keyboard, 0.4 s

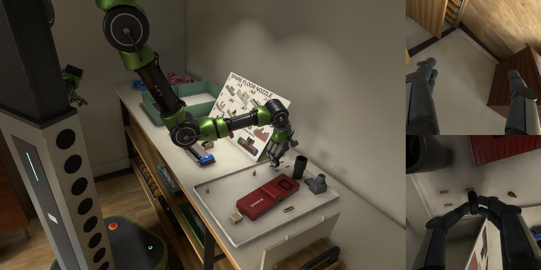R 322 686 917, -8 100 -4, -87 -9 -48, 9, tips 0 -12 144, 12 14 146, -12 14 146. L -667 677 1287, -13 88 46, -53 33 -78, 126, tips 0 75 145, 12 -74 147, -12 -74 147. Base. Camera 1529, 1 53 85, 100 -2 0

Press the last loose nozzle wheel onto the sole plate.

R> a59 r54 s2 q13 x9
